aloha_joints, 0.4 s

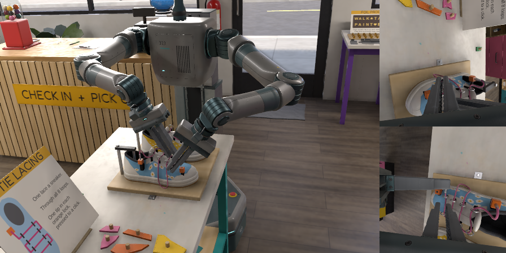R joints 89 -2 -90 63 -74 69 -125, 646 216 954, -10 44 -89, 11 -89 -45, 14. L joints 74 50 -72 84 -73 69 -138, 698 242 929, 11 -59 -80, 20 -77 60, 5. Torso joints 677. Base. Camera 1606 741 1574, -82 -38 -43, -40 92 -6
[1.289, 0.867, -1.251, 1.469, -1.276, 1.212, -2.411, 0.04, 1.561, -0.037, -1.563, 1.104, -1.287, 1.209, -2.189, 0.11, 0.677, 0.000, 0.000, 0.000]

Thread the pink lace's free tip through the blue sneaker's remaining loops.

[1.407, 0.921, -1.277, 1.608, -1.419, 1.152, -1.725, 0.00, 1.567, 0.135, -1.526, 1.367, -1.417, 0.955, -2.021, 0.11, 0.677, 0.000, 0.000, 0.000]
